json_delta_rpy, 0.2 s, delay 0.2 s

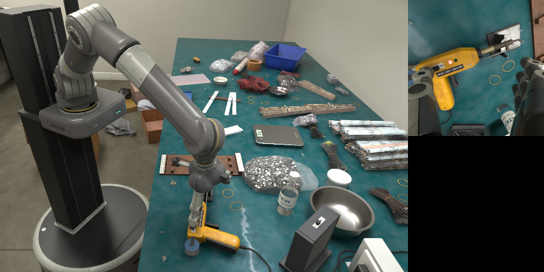R 668 -103 88, -3 25 -97, 1 97 25, 152, tips 0 -94 175, 30 90 178, 0 90 178, -30 90 178. Base. Camera 915 -699 727, -35 77 -54, 90 44 5

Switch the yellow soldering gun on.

{"arm": {"position": {"x": -0.4, "y": 1.1, "z": 15.5}, "rotation": {"roll": -0.1, "pitch": 0.0, "yaw": 1.4}}}
